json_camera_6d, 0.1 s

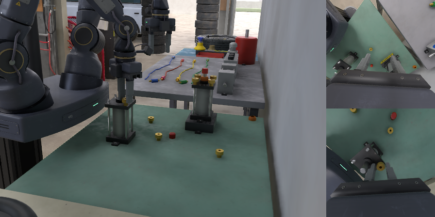R -120 -35 1045, -3 94 33, 68 26 -68, 30. L -14 -230 1278, -2 94 33, 88 -13 45, 60. Base. Camera 473, 3 -94 -33
{"right": {"position": [-0.120, -0.035, 1.045], "rotation": [0.731, -0.208, 0.650, 0.682, 0.258, -0.685], "gripper": 0.030}, "left": {"position": [-0.014, -0.230, 1.278], "rotation": [-0.469, -0.299, 0.831, 0.883, -0.132, 0.451], "gripper": 0.060}, "base": [0.000, 0.000, 0.000]}

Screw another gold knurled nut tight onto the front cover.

{"right": {"position": [-0.120, -0.048, 1.038], "rotation": [0.731, -0.208, 0.650, 0.682, 0.257, -0.684], "gripper": 0.030}, "left": {"position": [-0.016, -0.216, 1.275], "rotation": [-0.515, -0.292, 0.806, 0.857, -0.147, 0.494], "gripper": 0.060}, "base": [0.000, 0.000, 0.000]}
